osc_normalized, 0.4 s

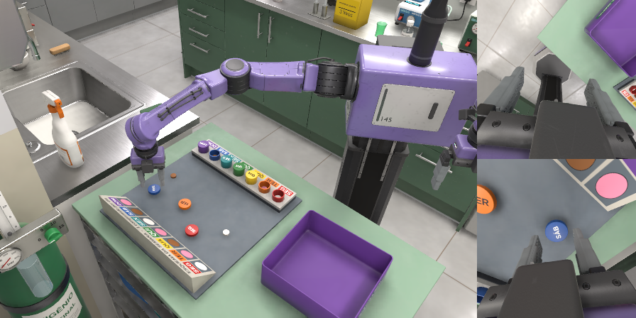R 362 -748 946, -1 0 -100, 27 -96 0, 49. L 487 44 1206, 0 0 -100, 0 -100 0, 94. Base. Camera 1191 -340 1845, -73 -12 -67, -17 98 1

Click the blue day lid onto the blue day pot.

[0.000, 0.000, -0.125, 0.000, 0.000, 0.000, -0.05, 0.000, 0.000, 0.000, 0.000, 0.000, 0.000, -1.00, 0.000, 0.000, 0.000]
